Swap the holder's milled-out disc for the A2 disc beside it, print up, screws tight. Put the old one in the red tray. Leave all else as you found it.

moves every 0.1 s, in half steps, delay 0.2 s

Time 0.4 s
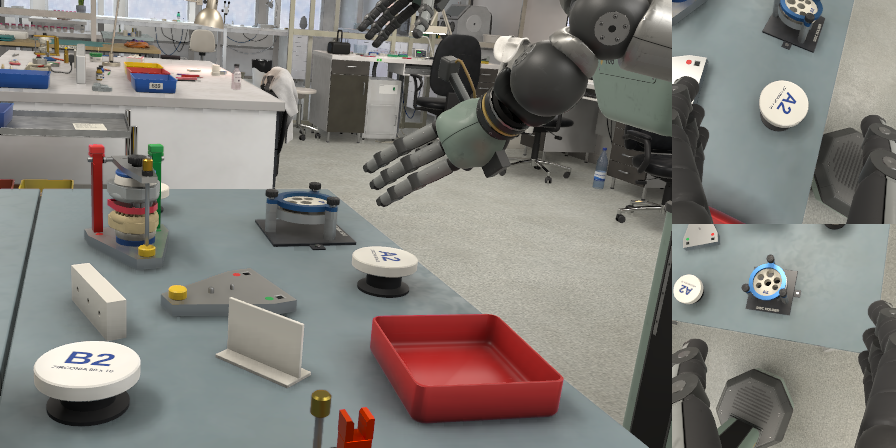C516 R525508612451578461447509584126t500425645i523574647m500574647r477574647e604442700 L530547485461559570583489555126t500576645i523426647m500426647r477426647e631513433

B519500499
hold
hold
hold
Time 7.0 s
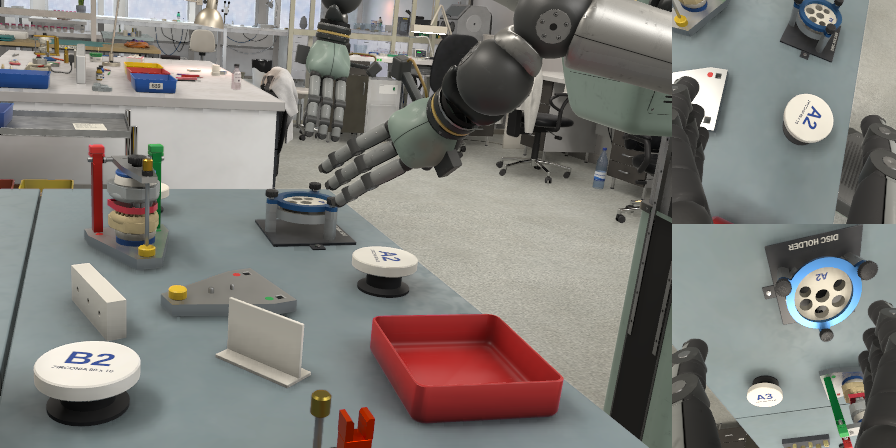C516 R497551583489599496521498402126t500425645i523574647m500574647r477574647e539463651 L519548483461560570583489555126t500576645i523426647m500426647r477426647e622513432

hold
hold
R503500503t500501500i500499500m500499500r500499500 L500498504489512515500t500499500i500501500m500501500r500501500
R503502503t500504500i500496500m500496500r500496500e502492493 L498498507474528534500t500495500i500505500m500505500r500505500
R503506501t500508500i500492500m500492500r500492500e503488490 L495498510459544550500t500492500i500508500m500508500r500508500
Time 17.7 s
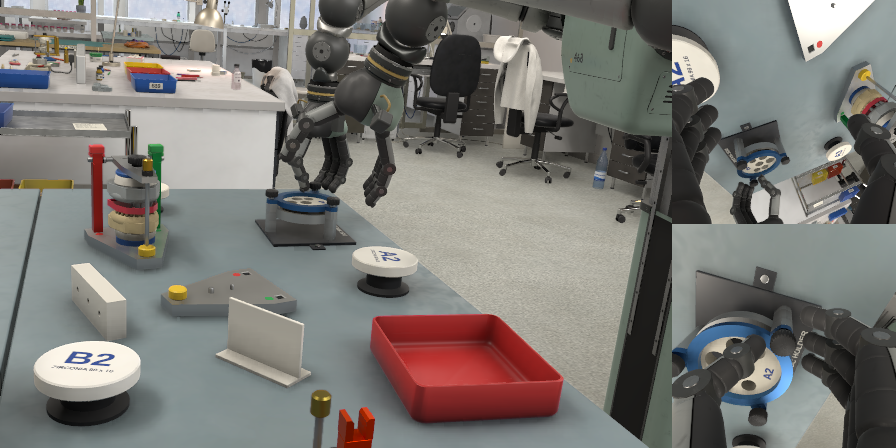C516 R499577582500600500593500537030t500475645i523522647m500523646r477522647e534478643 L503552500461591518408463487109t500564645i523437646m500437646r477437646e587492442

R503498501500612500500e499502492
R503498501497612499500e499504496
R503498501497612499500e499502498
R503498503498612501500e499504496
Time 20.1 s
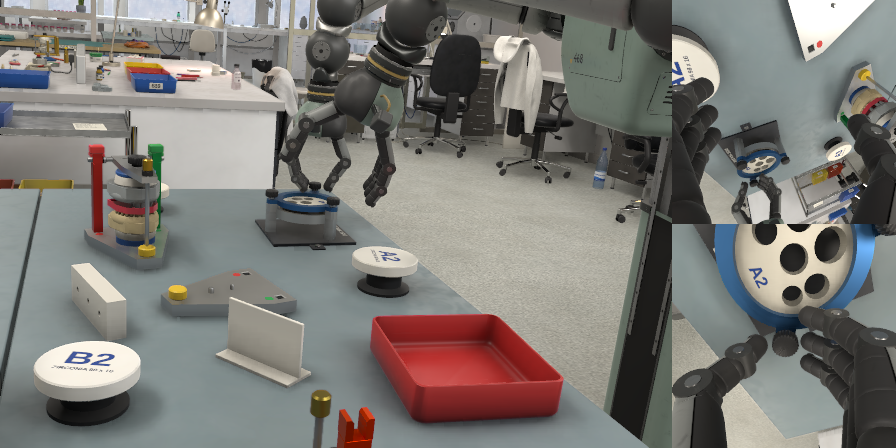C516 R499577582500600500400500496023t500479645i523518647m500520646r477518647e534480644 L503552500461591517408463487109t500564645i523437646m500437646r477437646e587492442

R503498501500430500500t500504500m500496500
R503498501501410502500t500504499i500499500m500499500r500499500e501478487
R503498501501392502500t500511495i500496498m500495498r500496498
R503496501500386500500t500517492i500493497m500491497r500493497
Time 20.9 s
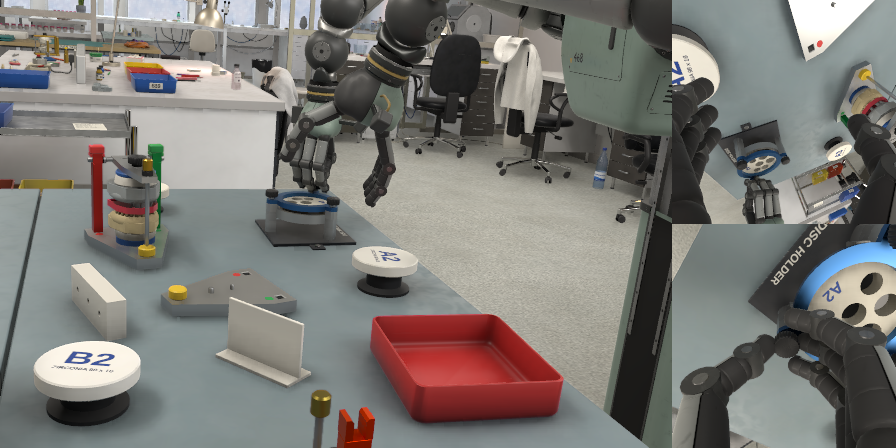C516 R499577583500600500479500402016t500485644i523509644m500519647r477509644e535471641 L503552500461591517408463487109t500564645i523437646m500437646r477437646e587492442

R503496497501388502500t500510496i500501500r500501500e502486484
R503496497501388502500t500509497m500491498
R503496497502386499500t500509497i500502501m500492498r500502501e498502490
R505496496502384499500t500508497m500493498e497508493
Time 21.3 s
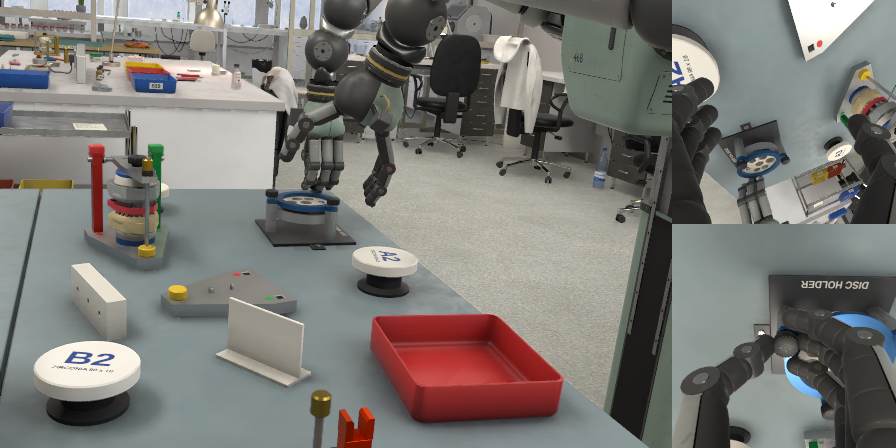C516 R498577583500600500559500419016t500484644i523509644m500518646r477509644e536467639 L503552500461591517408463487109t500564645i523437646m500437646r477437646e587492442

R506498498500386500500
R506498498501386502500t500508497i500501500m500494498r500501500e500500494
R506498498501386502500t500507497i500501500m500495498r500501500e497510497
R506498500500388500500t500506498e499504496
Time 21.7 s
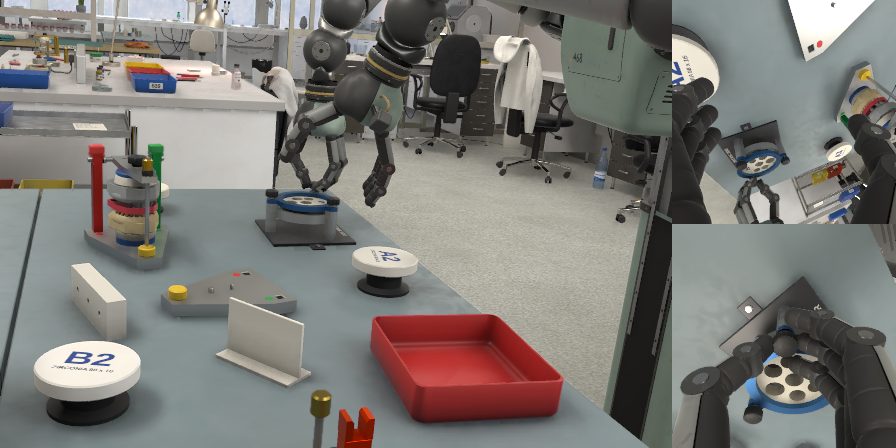C516 R498577583500600501600500493017t500483645i523510645m500518647r477510645e536467638 L503552500461591517408463487109t500564645i523437646m500437646r477437646e587492442

R506498500500386500500i500501501r500501501e499504496
R506498500503384501500t500507497e499506496
R506498500503386501500t500508497e498506494
R506498500500386500500e499504496
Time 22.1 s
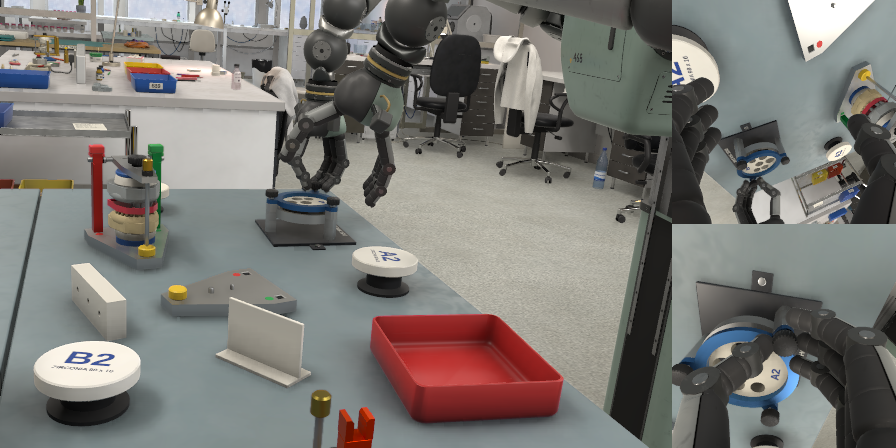C516 R498577582500600501571500570017t500483645i523511646m500518646r477511646e536467638 L503552500461591517408463487109t500564645i523437646m500437646r477437646e587492442

R507498502500386500500t500507498e499502498
R505498502501386502500m500493499e499502498
R505498502501388502500e497506499
R506498504502386499500t500506498e499502496
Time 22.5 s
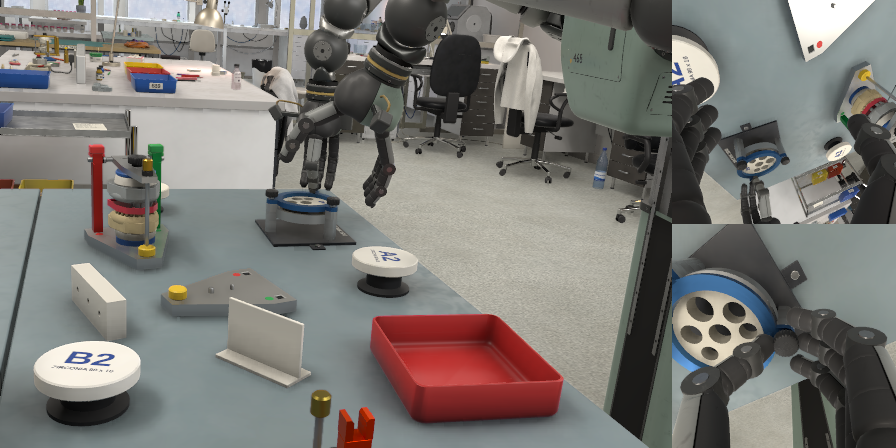C516 R498577582500600500494499600017t500484645i523511646m500518647r477511646e536467638 L503552499461591518408463487109t500564645i523437646m500437646r477437646e587492442

R506498504502386499500t500505498m500495498
R503498503501386502500t500503499i500501500r500501500
R503498503501392502500t500502499
R503498503500434500500m500496499
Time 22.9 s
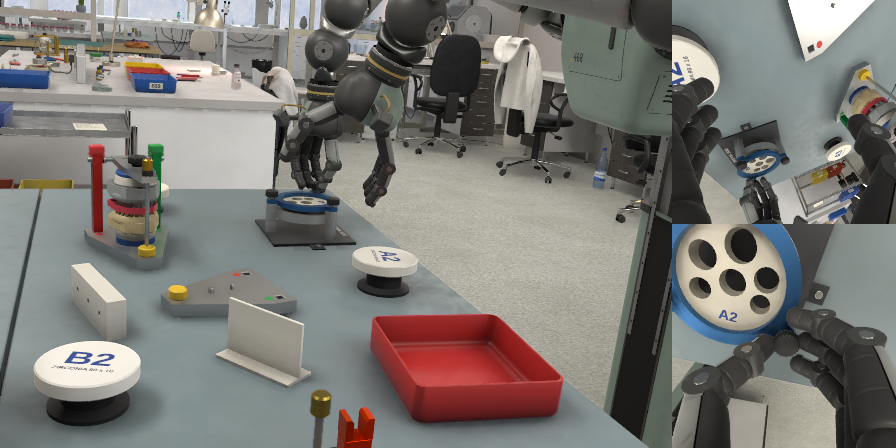C516 R499576582500600500420499560017t500484645i523511646m500519647r477512646e537464637 L503552499461591518408463487109t500564645i523437646m500437646r477437646e587492442

Rm500494498
Rt500504499
Rt500505498i500499500m500493498r500499500
Rt500504499m500495499
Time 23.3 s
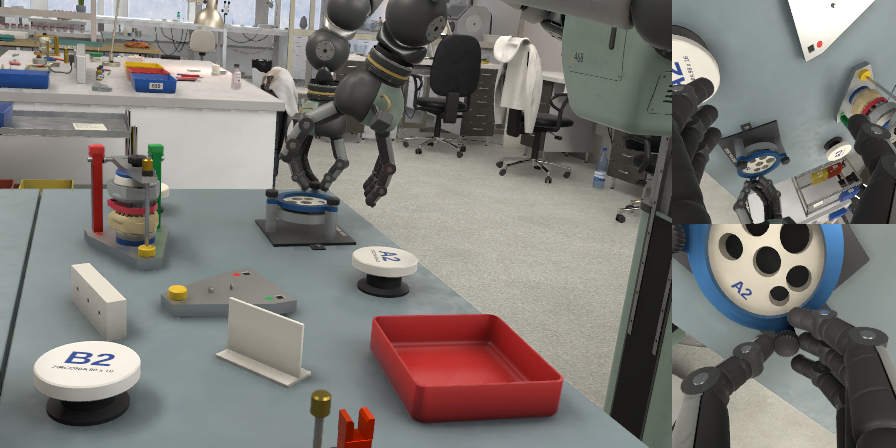C516 R499576582500600500406500535018t500484645i523512646m500519647r477512646e537462635 L503552500461591518408463487109t500564645i523437646m500437646r477437646e587492442

R503498503500502500500t500501500i500499500m500498500r500499500
R501498504500506500500t500499500i500501500m500501500r500501500
R501498504500512500500i500502500r500502500
R501500502500522500500t500499500m500501500
R501500502500546500500t500499500i500502500m500501500r500502500
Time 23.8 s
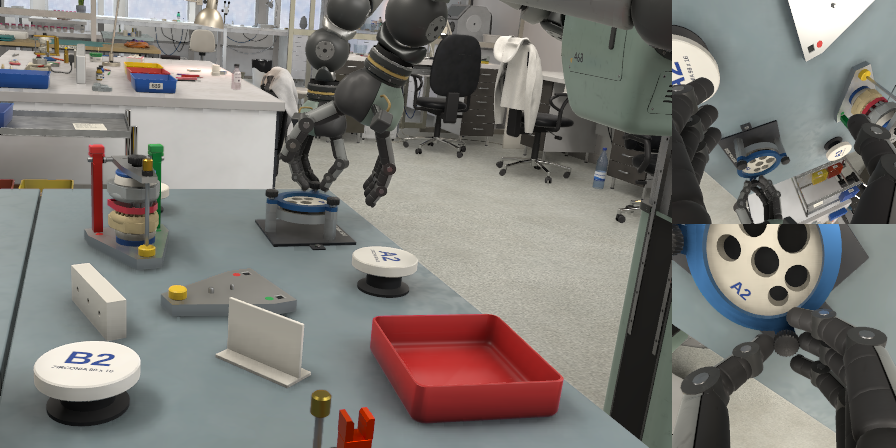C516 R499576582500600500408500539020t500482645i523512646m500520647r477512646e537462636 L503552499461591518408463487109t500564645i523437646m500437646r477437646e587492442

R503498501498570501500t500496500i500504500m500503500r500504500
R501498504498590501500t500493499i500508500m500506499r500508500
R501498504500606500500t500494500i500508501m500505500r500508501
R501498504499610498500m500502500
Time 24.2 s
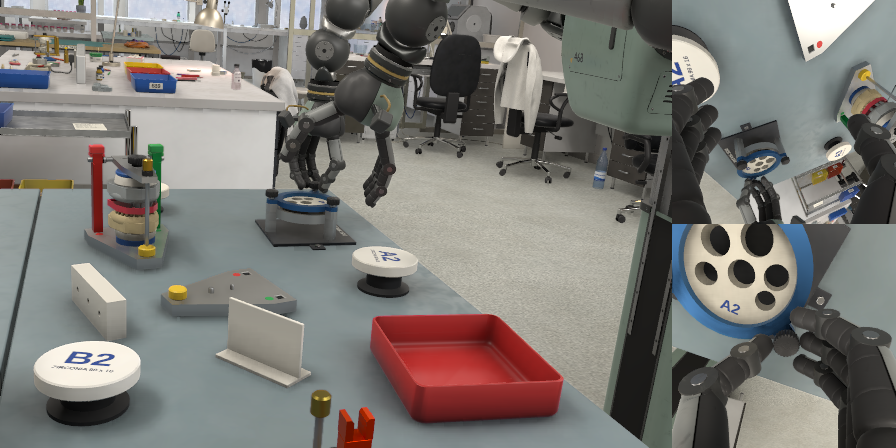C516 R499576582500600500438500578025t500479645i523516646m500522647r477516646e536466638 L503552499461591518408463487109t500564645i523437646m500437646r477437646e587492442

R503500501497612499500m500499500
R503500501498614501500t500499500i500502500m500498500r500502500
R501498504500614500500e494526502
R501498504500614500500
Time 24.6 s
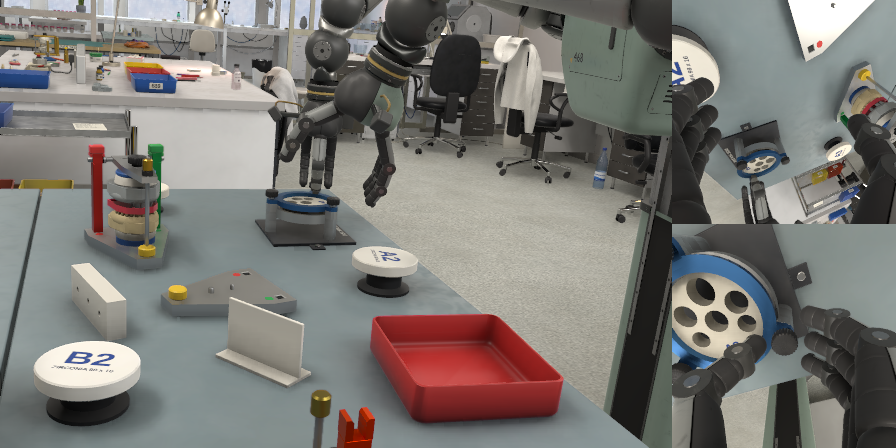C516 R499576582500600500517500599031t500476645i523522647m500524647r477522647e535473642 L503552500461591518408463487109t500564645i523437646m500437646r477437646e587492442

R503498501498614501500
R503500501497614499500e496520501
R503500501497612499500e498508494
R503498501500614500500e499502492
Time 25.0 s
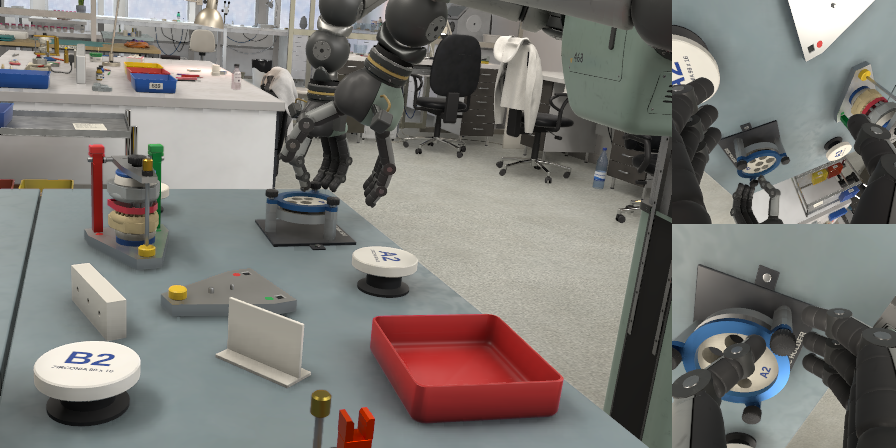C516 R499576582500600500585500552030t500475645i523523647m500523647r477523647e534478643 L503552500461591518408463487109t500564645i523437646m500437646r477437646e587492442

R503498501500614500500e499502492 L503498501
R501498502498614501500e499502498
R501498504497614499500e499502498
R501498504497614499500e499504498
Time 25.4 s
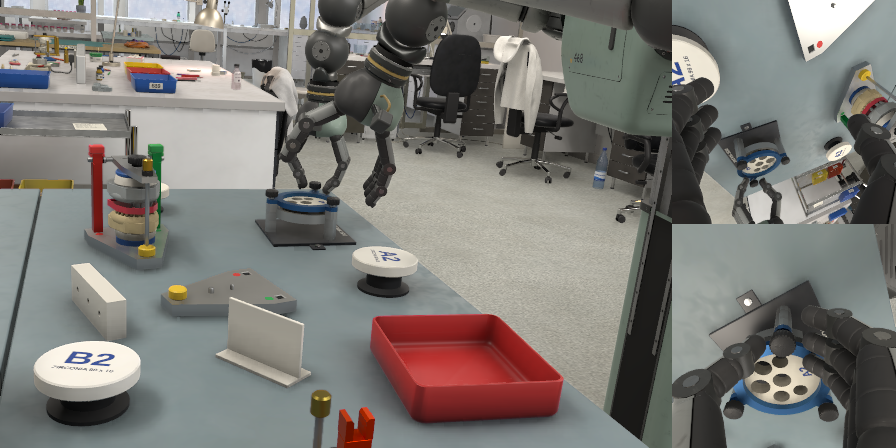C516 R499576582500600501595500470030t500475645i523523647m500523647r477523647e534478643 L503552499461591518408463487109t500564645i523437646m500437646r477437646e587492442

R501498502498614501500e499504498
R503498501498612501500e499504498
R503498501497614499500e499504498
R503498503497614499500e499502498
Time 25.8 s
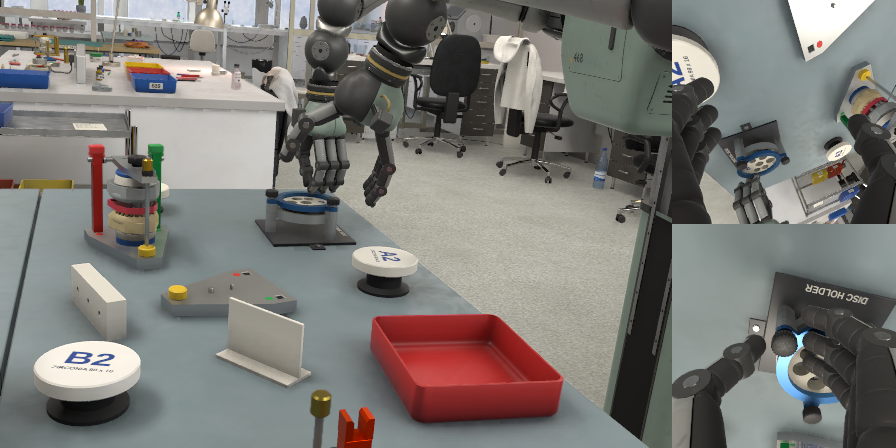C516 R499576582500600500540500408030t500475645i523523647m500523647r477523647e534478643 L503552499461591517408463487109t500564645i523437646m500437646r477437646e587492442

R503500503499614498500e499500492
R503500501500614500500e500498494
R503498501498614501500e499504496
R503498501498614501500e500500500
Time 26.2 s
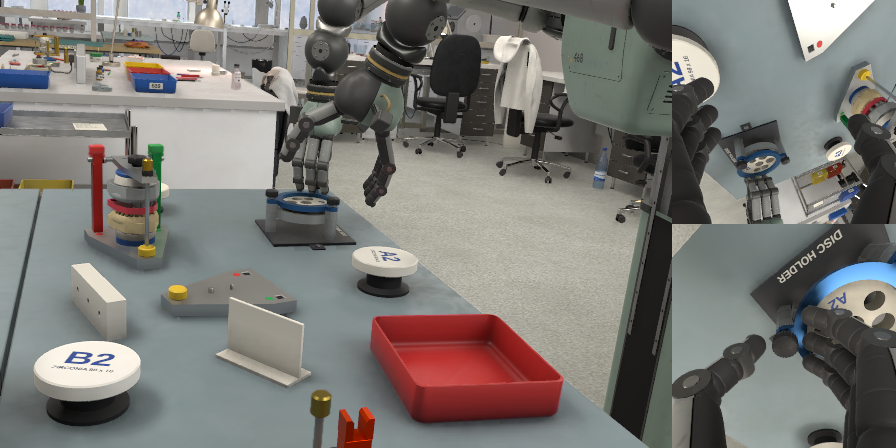C516 R499577582500600501457501410030t500475645i523523647m500523647r477523647e534478643 L503552500461591517408463487109t500564645i523437646m500437646r477437646e587492442

R501498504497614499500e499504498
R501498502497612499500
R501498504498606501500
R503500503500566500500
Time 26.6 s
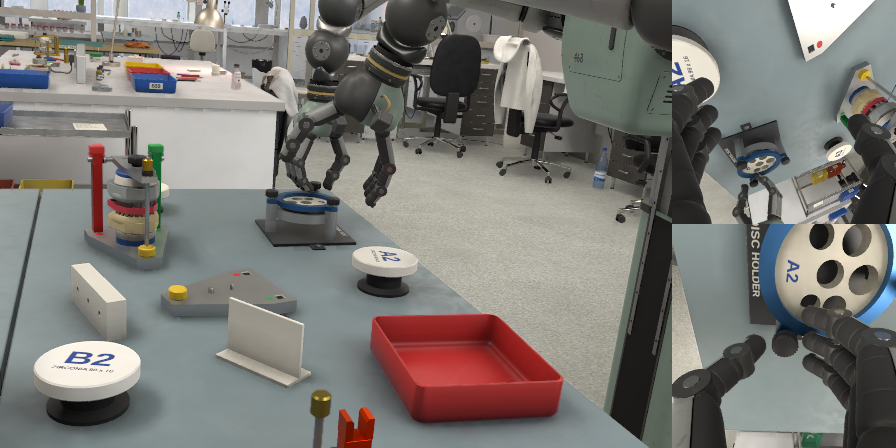C516 R499576582500600500404500473030t500475645i523523647m500523647r477523647e534479644 L503552499461591518408463487109t500564645i523437646m500437646r477437646e587492442

R503500501500524500500
hold
R503498501
R503498501500498500500t500502500i500498500m500498500r500498500
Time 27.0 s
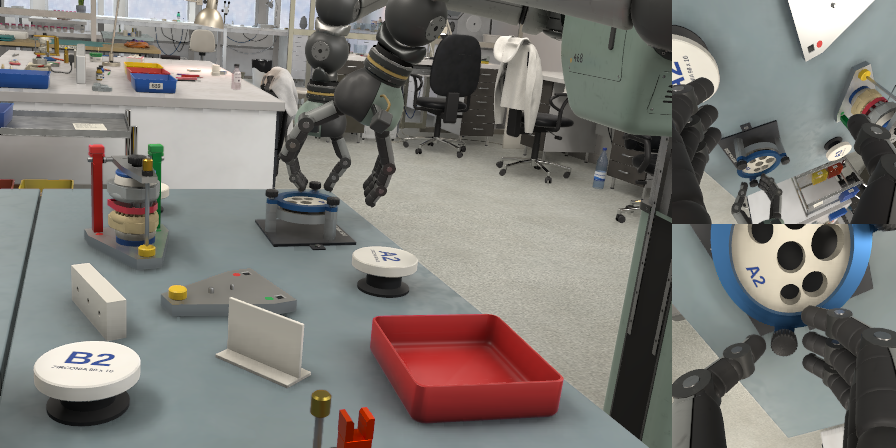C516 R499577582500600500400500503030t500475645i523523647m500523647r477523647e534482644 L503552500461591518408463487109t500564645i523437646m500437646r477437646e587492442

R503498501500496500500t500505500i500495500m500495500r500495500e500494494
R503498503500494500500m500495500
R503498503500488500500t500505500i500495500m500495500r500495500
R503498501500478500500t500505500i500495500m500495500r500495500
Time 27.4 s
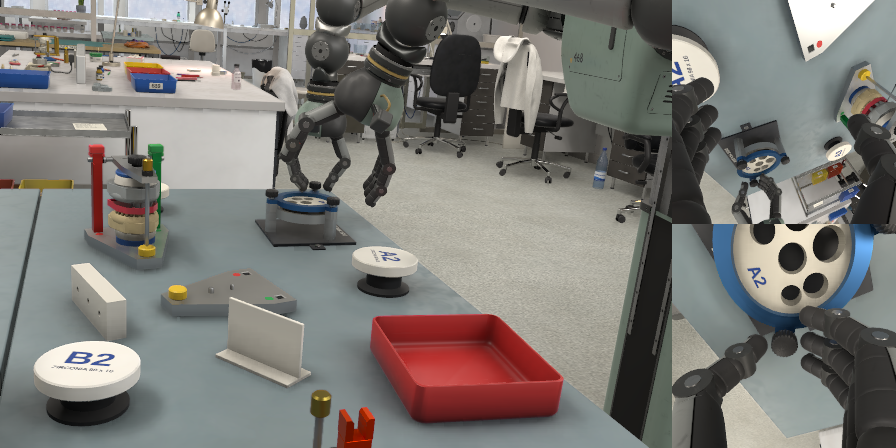C516 R499576582500600501400500500024t500479645i523519647m500520647r477519647e534481644 L503552500461591518408463487109t500564645i523437646m500437646r477437646e587492442

R503498501500454500500t500504498i500499499m500498499r500499499
R503498501500430500500t500511495i500496498m500494497r500496498
R503498501500410500500t500516493i500494497m500491496r500494497e502478489
R502496499500396500500t500516492i500493497m500489496r500493497
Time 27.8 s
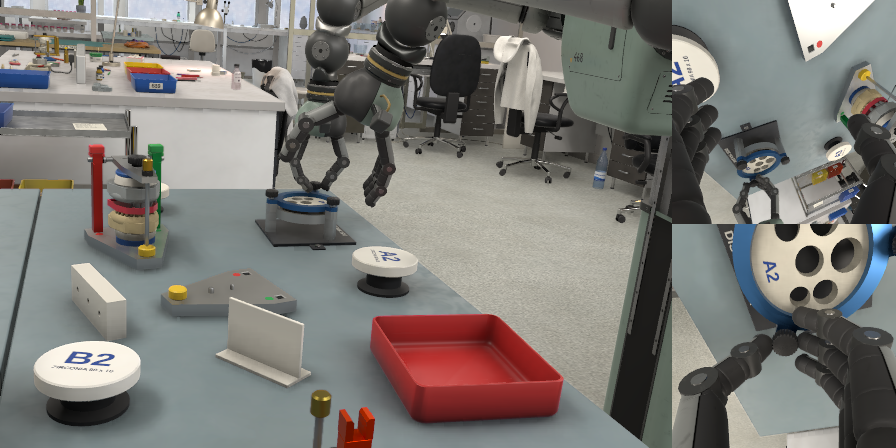C516 R499577583500600500408500460017t500483644i523515645m500518646r477515645e534479644 L503552500461591517408463487109t500564645i523437646m500437646r477437646e587492442

R502494499501386502500t500518491i500493497m500487495r500493497
R501496497501384502500m500486495e504472483
R501494497500384500500t500518492i500496499m500484495r500496499
R502494495500388500500t500517492
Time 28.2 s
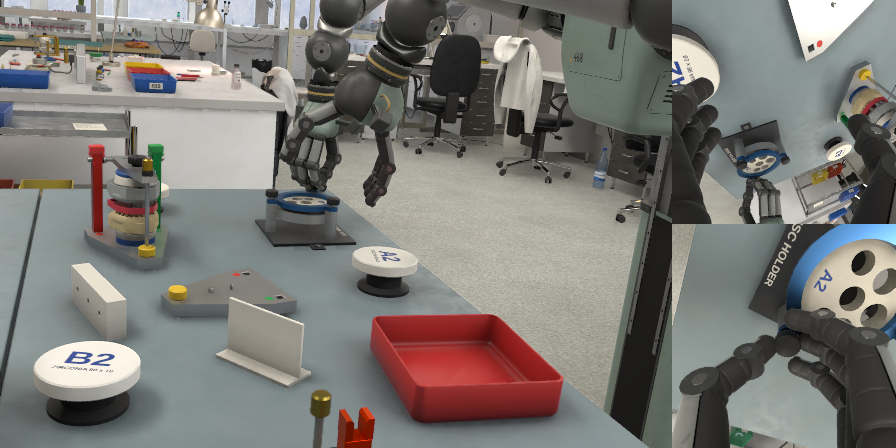C516 R499577583500600501469501405016t500486643i523508642m500519646r477508642e535473642 L503552500461591517408463487109t500564645i523437646m500437646r477437646e587492442

R504494494500388500500t500517493e505474479
R505494496500386500500t500516493i500500501r500500501
R507496495501384502500t500515493m500485495e502488484
R507496495501386502500t500514494i500502501m500486495r500502501e498504494
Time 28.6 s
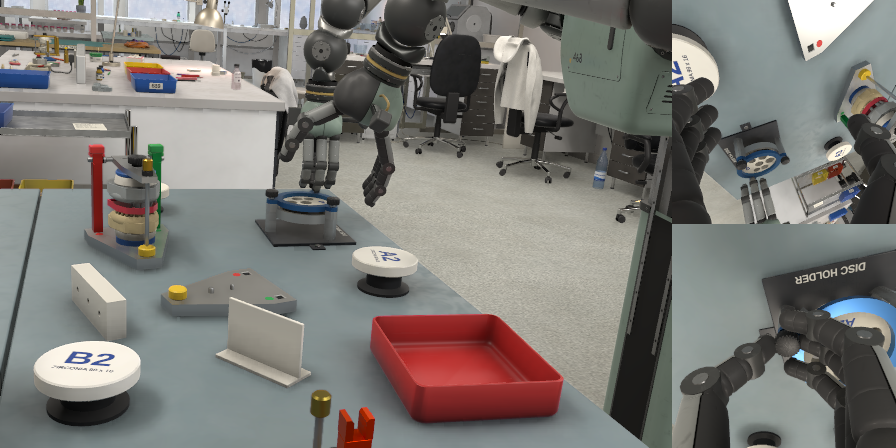C516 R498577583501600500542500409016t500485644i523506642m500519647r477506642e536467639 L503552500461591517408463487109t500564645i523437646m500437646r477437646e587492442

R507496497500386500500t500512495i500502501m500488496r500502501e499502492
R508496499502388499500t500511496i500503501r500503501e499502492
R508496499503384501500t500510496m500489497e497508493
R508496499501386502500t500510496i500502501m500490497r500502501e498504494
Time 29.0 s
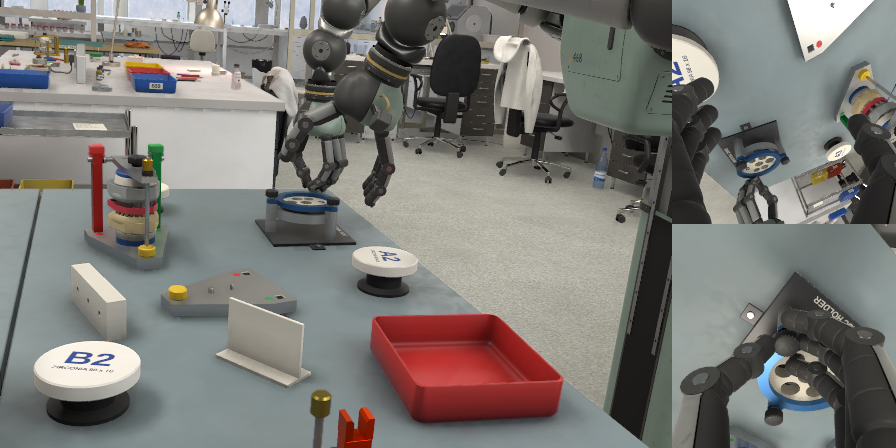C516 R498576583500600500596500471016t500484644i523508643m500518647r477508643e536467638 L503552500461591517408463487109t500564645i523437646m500437646r477437646e587492442

R509496501500386500500t500509496i500502501m500491497r500502501e499502496
R507498502502386499500e499506496
R507498502503388501500m500492497
R505498502501386502500e499502498
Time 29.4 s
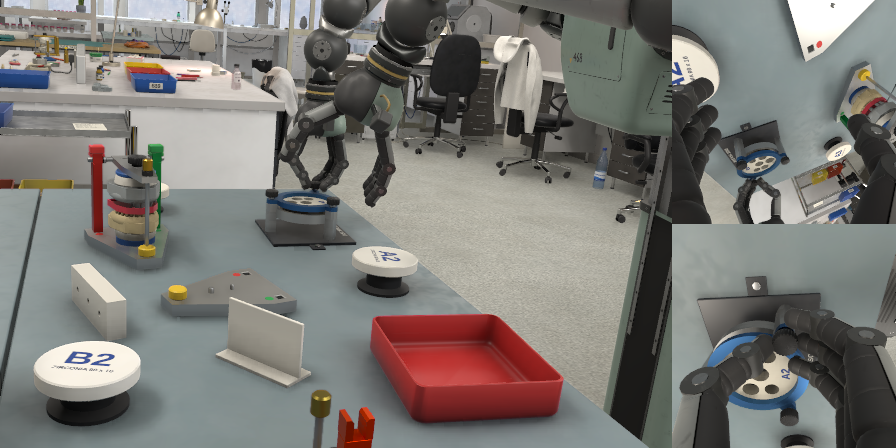C516 R498576582500600501584499554017t500483644i523510644m500518647r477510644e536467638 L503552499461591517408463487109t500564645i523437646m500437646r477437646e587492442

R505496502500388500500e497506499
R506496504500386500500t500510496m500491497e497506499
R503498503501386502500i500499500m500490497r500499500e497508499
R503498503501388502500t500511496
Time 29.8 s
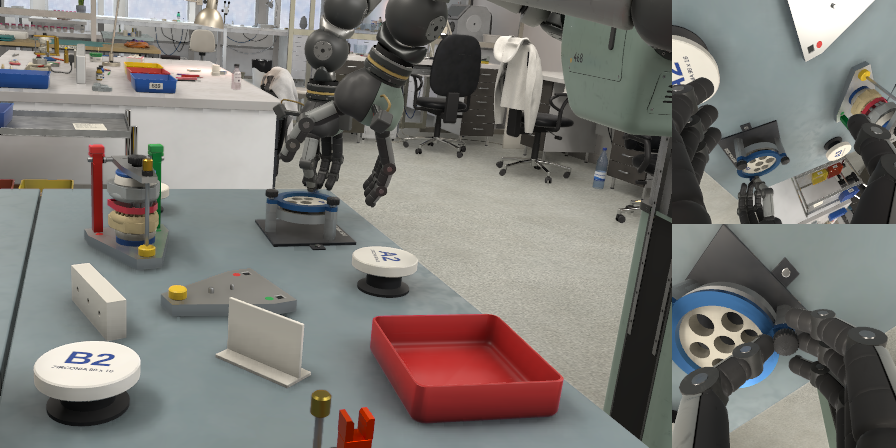C516 R499576582500600501515499599017t500484644i523510645m500518647r477510645e536467638 L503552499461591518408463487109t500564645i523437646m500437646r477437646e587492442

R503496503501388502500e499502496
R503496503501386502500t500510497
R501498504500386500500t500509497
R501496504502394499500t500507497i500501500m500490497r500501500
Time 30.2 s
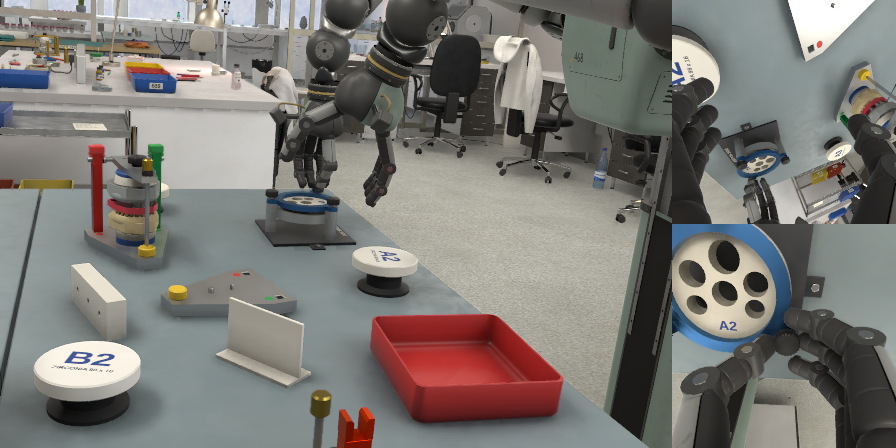C516 R499576582500600500427500569016t500485644i523509645m500519647r477509645e536466638 L503552499461591518408463487109t500564645i523437646m500437646r477437646e587492442

R501496502501434502500t500506498m500491498
R501498502i500502501r500502501
Rt500505498m500490497
R501498502500500500500m500491497
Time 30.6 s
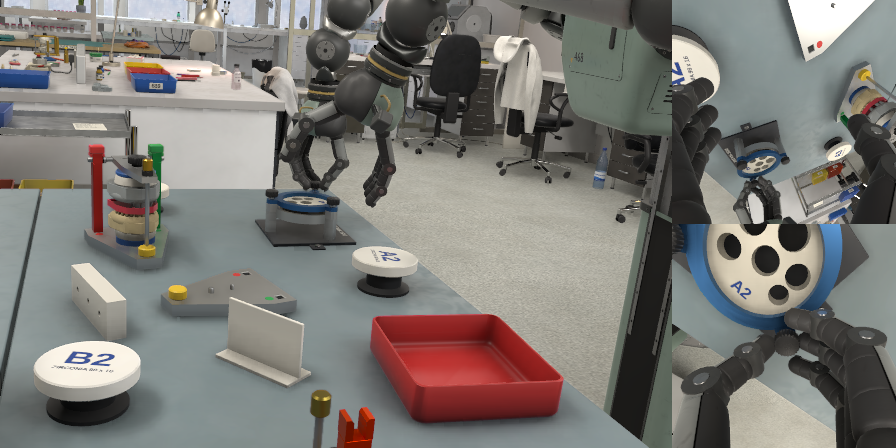C516 R499576582500600500406499535017t500484645i523510645m500519648r477510645e537462636 L503552499461591518408463487109t500564645i523437646m500437646r477437646e587492442

Rt500504498i500501500m500492497
Rt500503499i500501500m500495498r500501500
R503498501500504500500t500501500i500501500m500498500r500501500
R503498501500506500500t500501500i500499500m500501500r500500499
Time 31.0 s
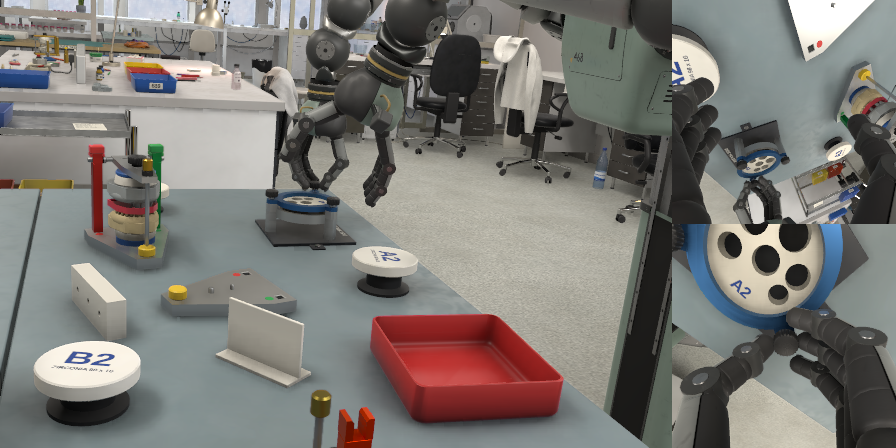C516 R499576583500600501406499535017t500483645i523512645m500518647r477511645e537462636 L503552500461591518408463487109t500564645i523437646m500437646r477437646e587492442

R503498501500512500500t500499500i500501500r500501500
R503500501500522500500m500501500
R501500502498544501500t500499500i500502500m500501500r500502501
R501500502498570501500t500497500i500503500m500503500r500504500
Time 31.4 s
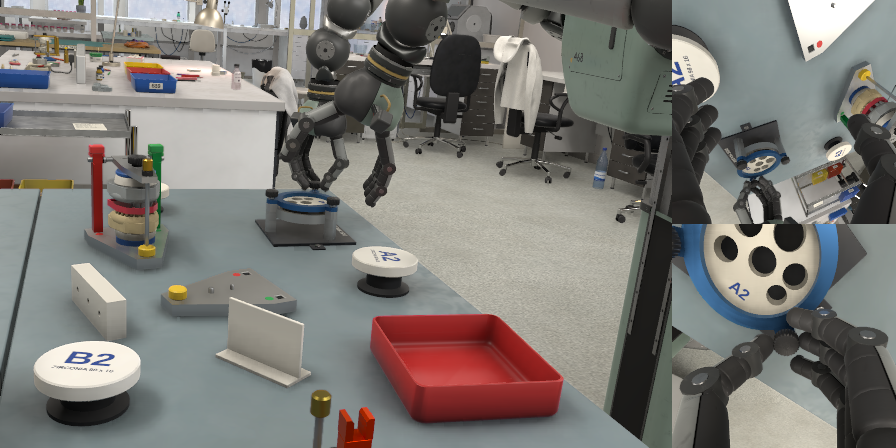C516 R499576582500600501410499544020t500482645i523512645m500520648r477512645e537463636 L503552499461591518408463487109t500564645i523437646m500437646r477437646e587492442

R501498504499592498500t500494500i500508501m500506500r500508501
R501498504499606498500t500494500i500508501m500504499r500508501
R503500503498612501500i500507501m500501499r500507501
R503500503498612501500
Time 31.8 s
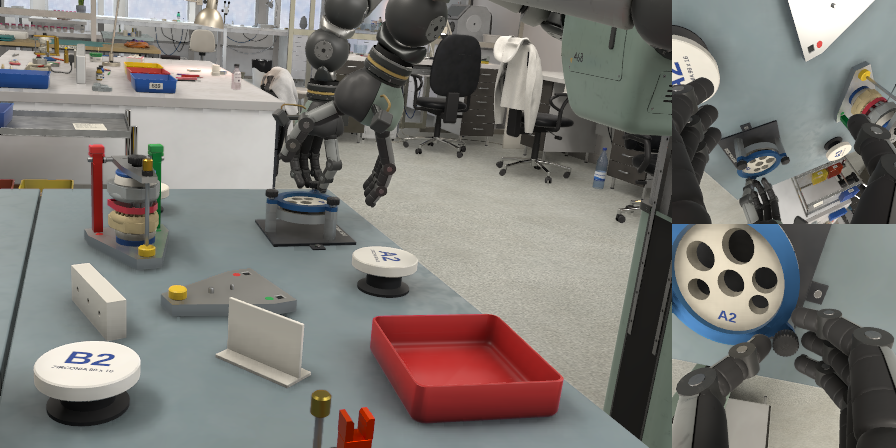C516 R499576582500600501455499590029t500478645i523518646m500524647r477518646e536468639 L503552499461591518408463487109t500564645i523437646m500437646r477437646e587492442

R503498503499616498500
R501498504499616498500i500502500m500499500
R501500502500612500500
R503500501498614501500
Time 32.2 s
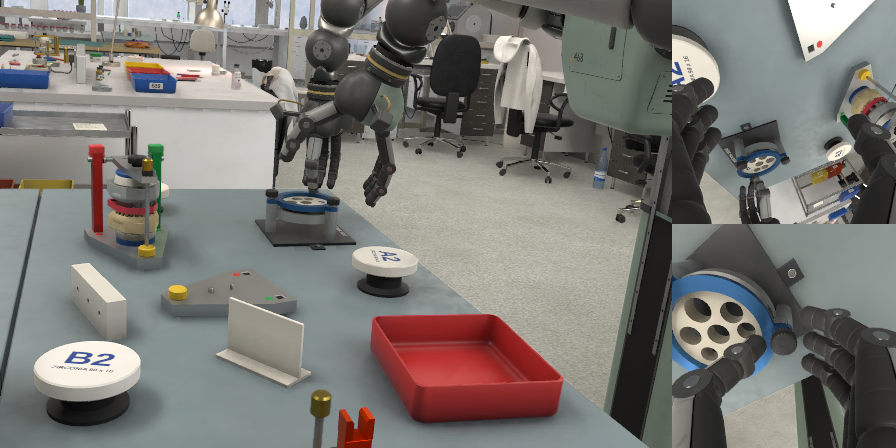C516 R499576582500600501538499593030t500476645i523522646m500524647r477522646e534475642 L503552499461591518408463487109t500564645i523437646m500437646r477437646e587492442

R503498501498614501500e499506496
R501498504500612500500
R501496502500614500500e500500494
R503500503497614499500e499504498
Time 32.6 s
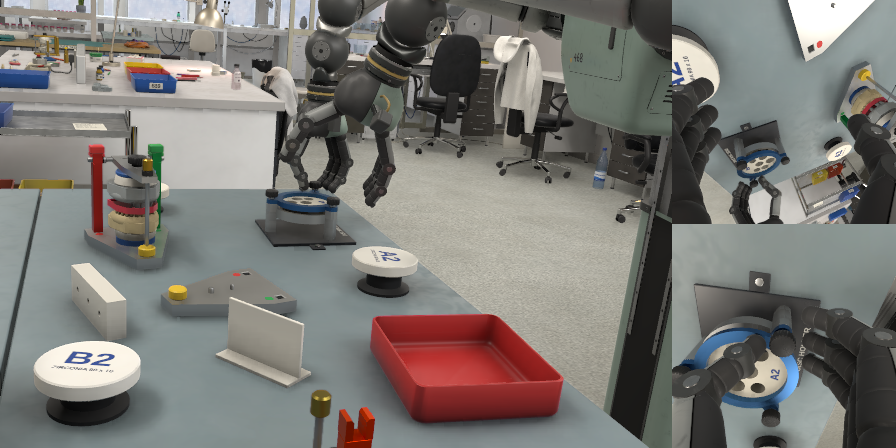C516 R499576582500600501595500532030t500476645i523523646m500523647r477522646e534478643 L503552500461591517408463487109t500564645i523437646m500437646r477437646e587492442

R503498501497614499500e500496496
R501498504498612501500
R501498502498614501500e499498492
R503500503497612499500
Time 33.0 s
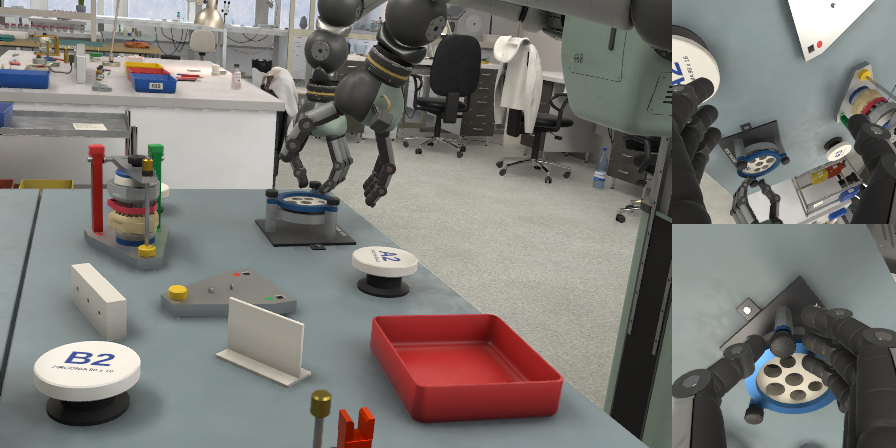C516 R499576582500600501586500449030t500476645i523523646m500523647r477522646e534478643 L503552499461591518408463487109t500564645i523437646m500437646r477437646e587492442

R503496501497614499500e499498492
R503500503499614498500
R503498501500612500500e499500492
R503500503498614501500
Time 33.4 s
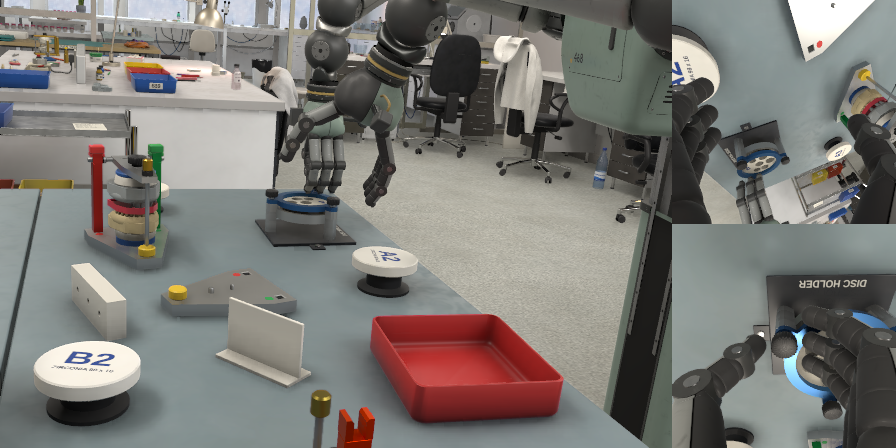C516 R499576582500600500518500402030t500476645i523523646m500523647r477522646e534478643 L503552500461591518408463487109t500564645i523437646m500437646r477437646e587492442

R503496501498614501500e500500500
R501500504497614499500e500496494
R501498502497614499500e500496494
R503498501498614501500
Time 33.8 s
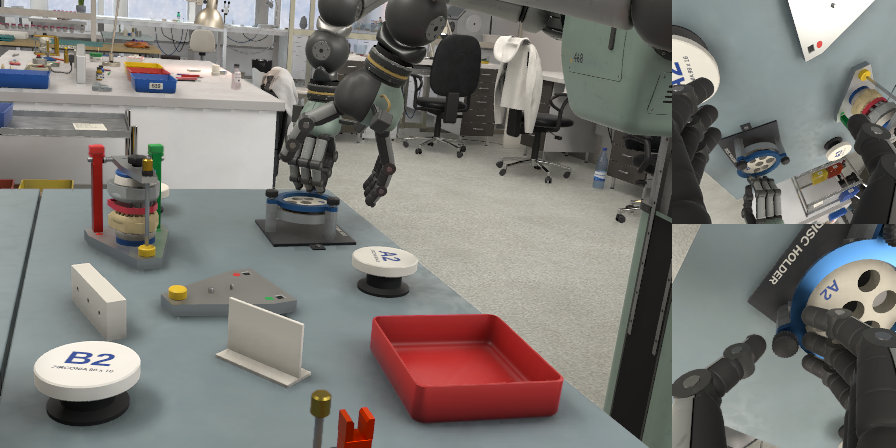C516 R499576582500600500438500422030t500476645i523523646m500523647r477522646e534478643 L503552500461591517408463487109t500564645i523437646m500437646r477437646e587492442

R503498501498616501500e497522503
R501500504497606499500
R501498504500566500500
R503498501500524500500
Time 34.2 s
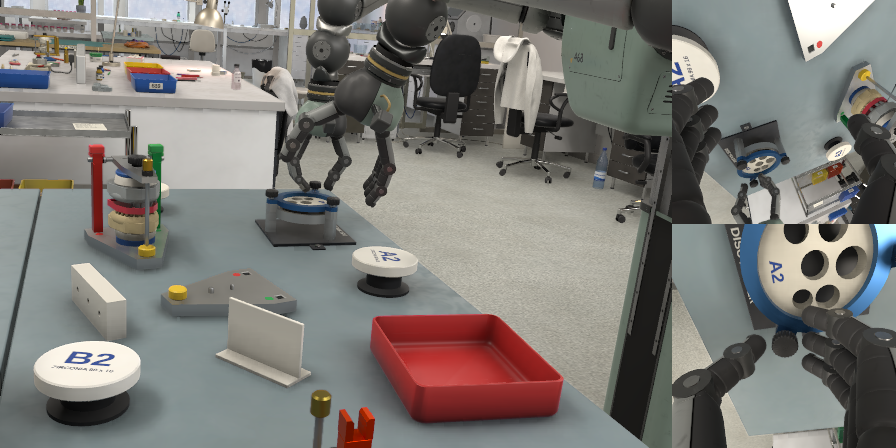C516 R499576582500600500400500493030t500476645i523523646m500523647r477522646e534481645 L503552499461591518408463487109t500564645i523437646m500437646r477437646e587492442

R504498500500504500500
hold
Rt500502500i500499500m500498500r500499500
R501498502500498500500t500506500i500496500m500495500r500495500e500492496
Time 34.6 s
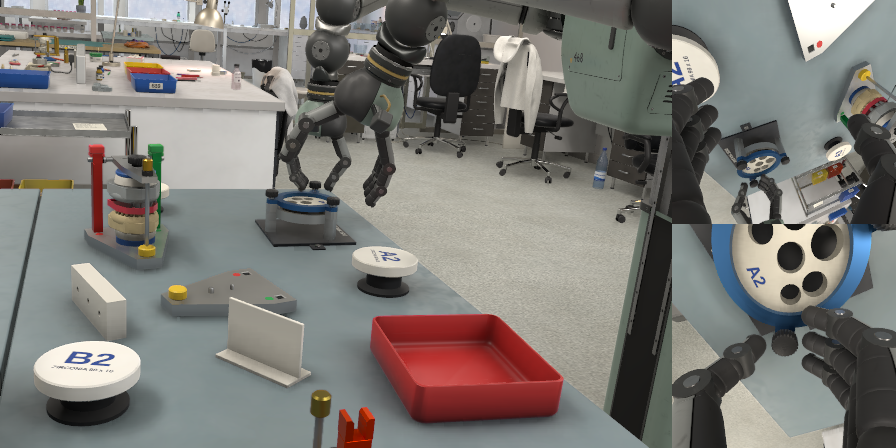C516 R499576582500600500400500504030t500476645i523523646m500523647r477522646e534482645 L503552499461591518408463487109t500564645i523437646m500437646r477437646e587492442

R501498502500494500500m500495500e501486491
R503498501500488500500t500505500i500496500m500495500r500495500e501484491
R503498501500478500500t500505500i500495500m500495500r500495500
R503498501500454500500e502486493
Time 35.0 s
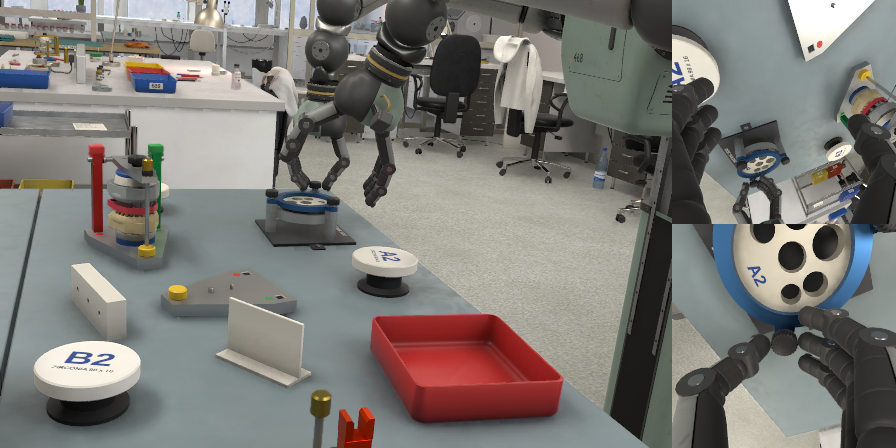C516 R499576582500600500400500499020t500481645i523519646m500519647r477518646e534479644 L503552499461591517408463487109t500564645i523437646m500437646r477437646e587492442

R503498501500430500500t500502499i500501500m500498499r500501500
R503498501500408500500t500510496i500497499m500494498r500497499
R503500501500394500500t500518492i500493497m500489496r500493497
R503498501501388502500r500492497
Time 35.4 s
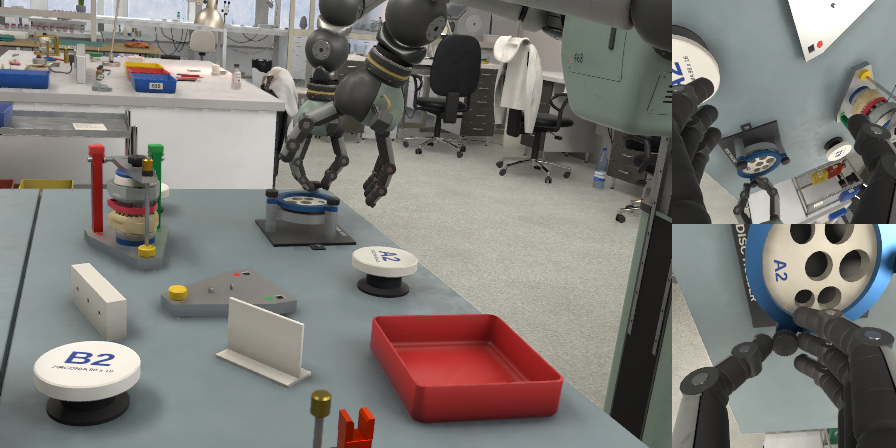C516 R499576582500600500412500452018t500482645i523517646m500518647r477515646e534476643 L503552500461591517408463487109t500564645i523437646m500437646r477437646e587492442

R502496499501386502500m500488496
R501496497501384502500t500513495i500498500e505472479
R503496497500388500500t500511496i500500501m500489497r500500501
R503496497500388500500t500510496i500501501m500490497r500501501
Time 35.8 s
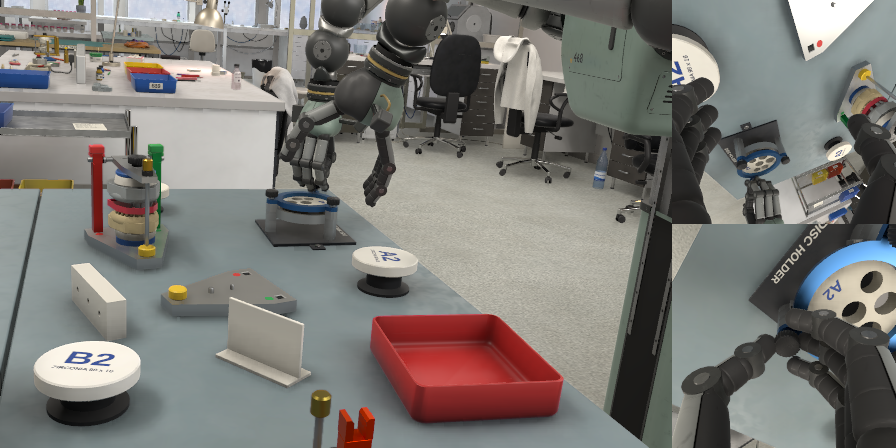C516 R499576583500600500479500402016t500485644i523510644m500519647r477508644e535471641 L503552500461591517408463487109t500564645i523437646m500437646r477437646e587492442

R503496497501386502500t500509496i500502500m500491497r500502501
R505496496501384502500t500507497i500502501m500492498r500502501e499496487
R506498498503386501500t500506498i500503501m500493498r500503501e497506493
R506498498502386499500m500493498e498506494
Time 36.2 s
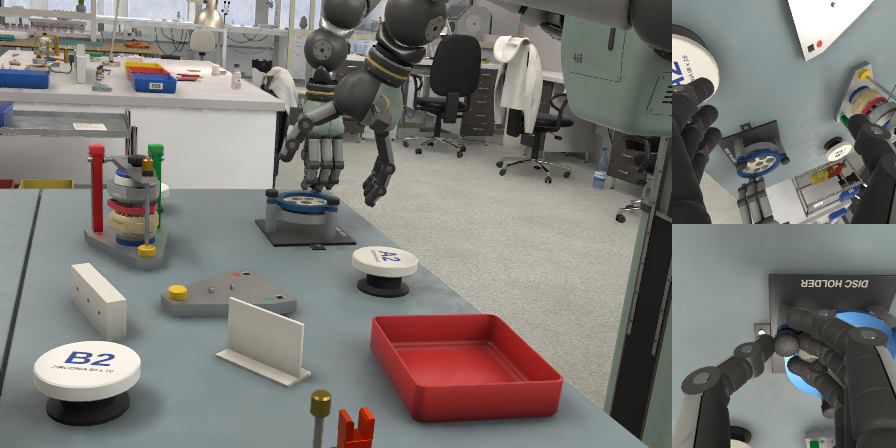C516 R498576583500600500559500419017t500484645i523511645m500518647r477509645e536467639 L503552500461591517408463487109t500564645i523437646m500437646r477437646e587492442

R506498498502386499500t500508497e498506494
R506498500501384502500e497508497
R506498500501386502500
R506498500500388500500e499502492
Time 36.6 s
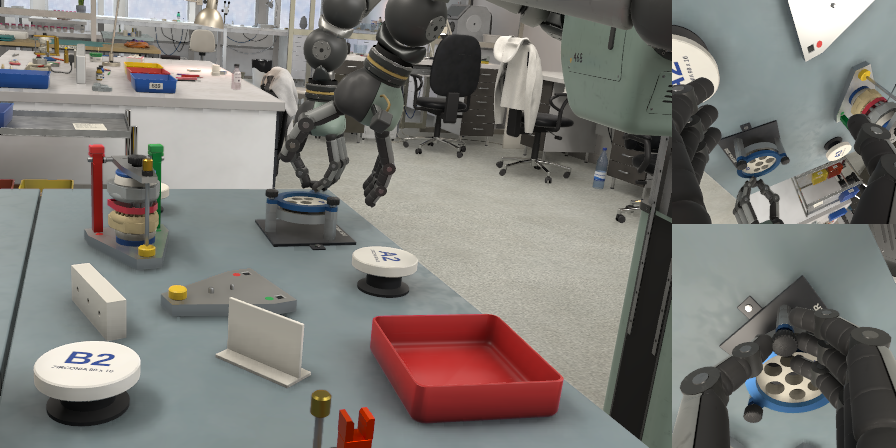C516 R498576583500600501600500493017t500483645i523513645m500517647r477511645e536467639 L503552500461591518408463487109t500564645i523437646m500437646r477437646e587492442

R506498500502388499500e499506496
R505498502501388502500e499504496
R505498502501386502500e497508499
R505498502501386502500
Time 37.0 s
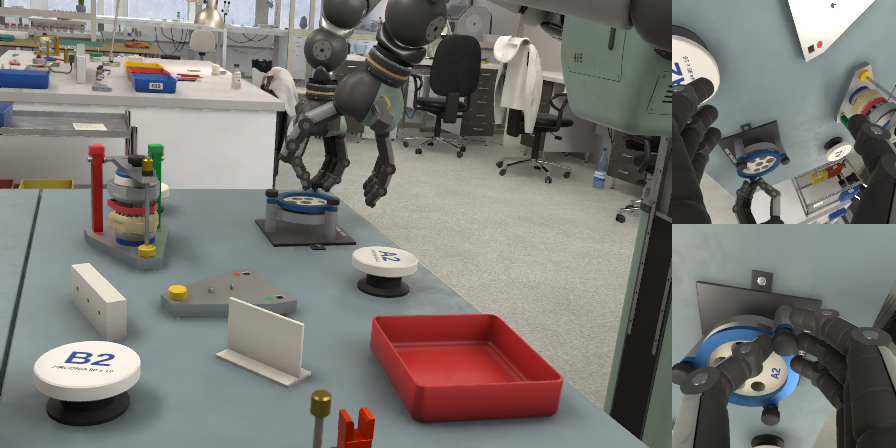C516 R498576582500600501572500570017t500483645i523513645m500517647r477511645e536467638 L503552499461591518408463487109t500564645i523437646m500437646r477437646e587492442

R505498502502388499500m500493498e500500494
R505498502502388499500e499506496
R505498502501386502500e499504496
R505498502501386502500e499502498
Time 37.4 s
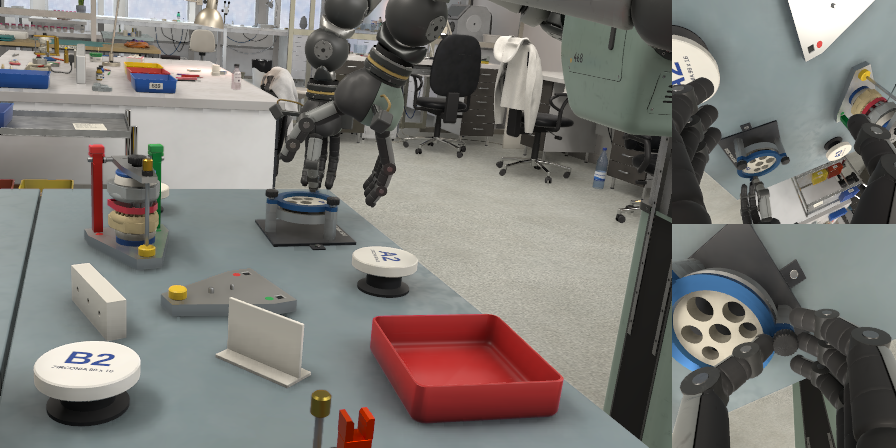C516 R499576582500600501495499600017t500483645i523513645m500518647r477511645e536467638 L503552499461591518408463487109t500564645i523437646m500437646r477437646e587492442

R503498503501384502500
R503498503500386500500i500499500m500491497r500499500e503488486
R503498501500396500500
R501498502500434500500
